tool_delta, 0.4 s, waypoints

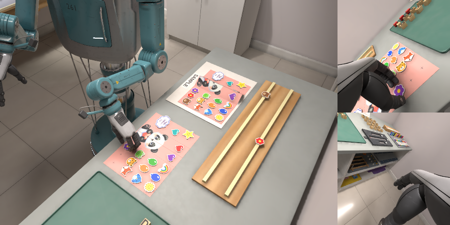R -541 610 666, 0 100 0, -32 0 -95, 96, tips 15 -12 123, 21 106 124, 4 106 125. L -151 761 552, 0 100 0, -78 0 63, 31, tips 15 -23 124, 21 -69 126, 4 -69 125. Base. Camera 781, 0 73 68, 100 0 0

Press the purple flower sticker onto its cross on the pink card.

R500500500 L500520497500500500509t500503500i500494500m500495501 B500500500
